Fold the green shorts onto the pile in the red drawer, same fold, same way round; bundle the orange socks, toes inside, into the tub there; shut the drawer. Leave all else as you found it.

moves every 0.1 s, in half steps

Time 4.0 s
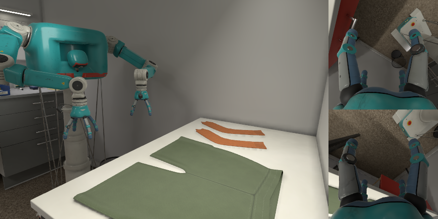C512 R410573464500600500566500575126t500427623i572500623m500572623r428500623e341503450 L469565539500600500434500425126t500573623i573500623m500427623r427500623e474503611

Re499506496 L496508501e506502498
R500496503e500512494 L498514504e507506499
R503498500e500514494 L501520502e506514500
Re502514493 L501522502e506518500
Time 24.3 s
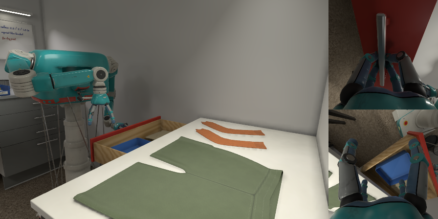C512 R428562485500600500540500592126t500427623i572500623m500572623r428500623e362517451 L441616586581526448554432549000t500507619i505500622m500494622r497500621e387557670

R545488556500474500500
R545488556502474499500
R545488559502474499500
R544488557499474498500
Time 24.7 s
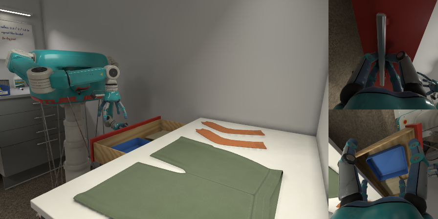C512 R438560497500600500521500598126t500427623i572500623m500572623r428500623e373514461 L441616586581526448554432549000t500507619i505500622m500494622r497500621e387557670

R544488557499474498500
R544488557500474500500
R545488559502476499500
R545488559500476497500
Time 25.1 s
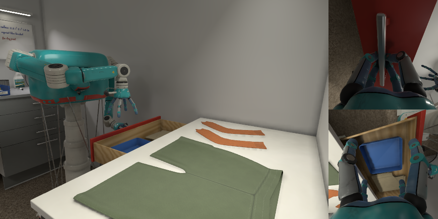C512 R449558509500600500502500600126t500427623i572500623m500572623r428500623e383511473 L441616586581526448554432550000t500507619i505500622m500494622r497500621e387557670

R544488557499474498500
R541488554500476500500
R524492534500484500500
hold
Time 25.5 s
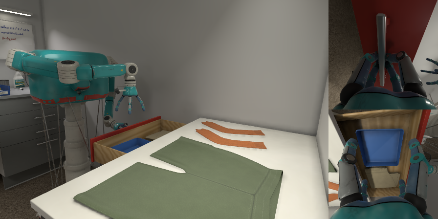C512 R456557519499600500487500599126t500427623i572500623m500572623r428500623e390507487 L441616586581526448554432550000t500507619i505500622m500494622r497500621e387557670

hold
hold
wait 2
R497494500
hold
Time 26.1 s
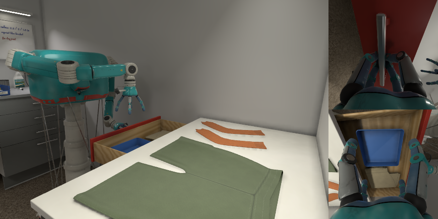C512 R456557518500600500487500599126t500427623i572500623m500572623r428500623e390507487 L441616586581526448554432550000t500507619i505500622m500494622r497500621e387557670

hold
hold
R497496500
R496496498500502500500 L494494500
R493496498500504500500 L497494497
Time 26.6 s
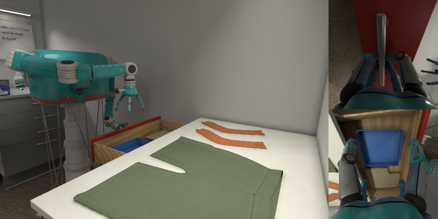C512 R455556518500600500488500599126t500427623i572500623m500572623r428500623e390506486 L441616586581526448554432549000t500507619i505500622m500494622r497500621e387557670

R490498495500506500500 L502494493
R488500492500508500500 L508494491
R485500489500510500500 L513494491t500485489i470500474m500532473r528500475
R484500487500512500500 L519496489t500484488i469500472m500533471r529500473
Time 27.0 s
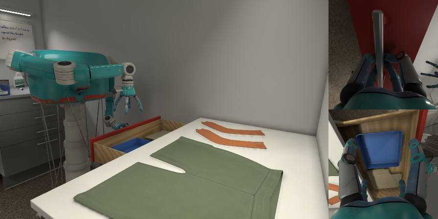C512 R453557516500600500495500600126t500427623i572500623m500572623r428500623e389508483 L443616584581526448554432550000t500506619i505500622m500494622r496500621e387558669

R500498500500500500500 L500498500t500483487i468500470m500534469r531500471
hold
hold
hold
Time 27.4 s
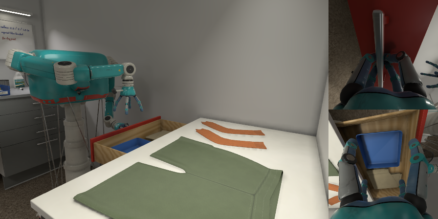C512 R453557516500600500494500600126t500427623i572500623m500572623r428500623e389508483 L442616585581526448554432550000t500506619i505500622m500494622r496500621e388558669

hold
Lt500484488i469500471m500532470r529500472
Lt500490492i476500480m500525479r523500481
Lt500496496i484500488m500517487r515500489
Lt500503500i493500495m500508495r505500496
Lt500506502i499500499m500502498r499500499
hold
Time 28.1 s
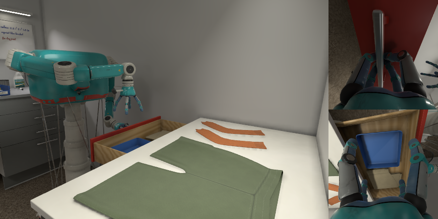C512 R453557516500600500494500600126t500427623i572500623m500572623r428500623e389508483 L442616585581526448554432550005t500510619i506500622m500492623r495500621e387558669

Lm500503498
Lt500493497i486500491m500515490r513500492
Lt500483489i474500478m500527478r524500480
Lt500478485i469500470m500533469r530500472
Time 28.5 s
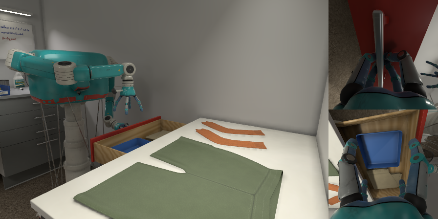C512 R453557516500600500494500600126t500427623i572500623m500572623r428500623e389508483 L442616585581526448554432550001t500508618i505500620m500493621r496500619e387558669

Lt500486491i475500479m500526478r523500480
Lt500494496i483500488m500518487r515500489
Lt500501500i492500495m500509495r506500496
Lt500506503i501500500m500501500r498500501
Lt500505502m500501500
Lm500501499
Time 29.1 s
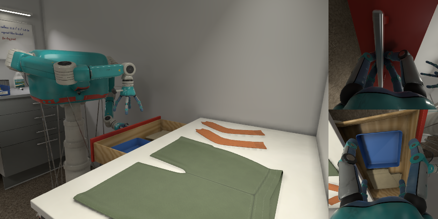C512 R453557516500600500494500600126t500427623i572500623m500572623r428500623e389508483 L442616585581526448554432549008t500513621i507500621m500491622r494500620e388558669

Lt500493496i487500491m500514490r511500492
Lt500482489i475500479m500526478r523500480
Lt500478485i470500472m500531470r528500473
Lt500486492i477500481m500524480r522500482
Lt500493496i485500489m500516489r514500490
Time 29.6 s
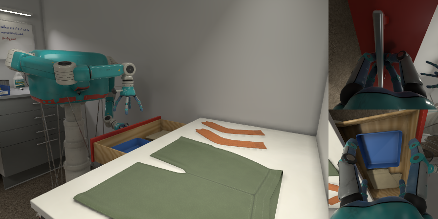C512 R453557516500600500494500600126t500427623i572500623m500572623r428500623e389508483 L442616585581526448554432550002t500508619i505500619m500493620r496500618e387558669

Lt500498498i491500494m500509494r507500495
R497498500 Lt500503500i498500497m500503497r501500498
R496498498500502500500 L502496499t500514502i514500502m500487502r485500503
R493498495500504500500 L505496496t500523503i528500503m500473503r471500504
R492498494500506500500 L510498494t500521503i529500504m500472503r470500504
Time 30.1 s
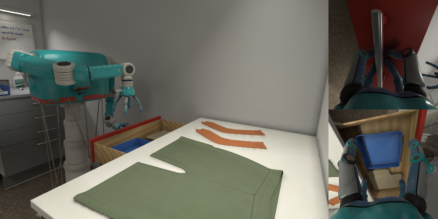C512 R452557515500600500496500600126t500427623i572500623m500572623r428500623e388508482 L443616584581527448554432549031t500522620i520500621m500477623r480500621e388558669

R489500491500508500500 L513498491t500514502m500480502r479500502
R488500489500510500500 L521496487t500511503i509500501m500492500r486500502
R485500486500514500500 L527496485t500509503m500499500
R481502484500516500500 L528496484t500504501i498500499m500502499r497500501
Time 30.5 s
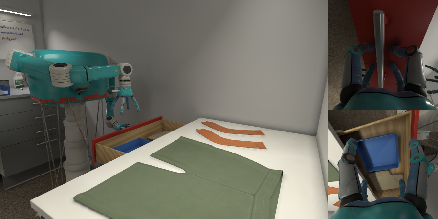C512 R449557513500600500505500600126t500427623i572500623m500572623r428500623e386510479 L446616582581527448554432549052t500530622i534500623m500465623r469500622e389559668

R480502483500516500500 L531496481t500497499i490500497m500510497r507500499
R479502481500516500500 L534496479t500490497i482500494m500518494r516500495
R477502480500518500500 L536496477t500487496i479500492m500522492r520500493
R476504478500520500500 L534498476t500506503i506500503m500495503r493500503
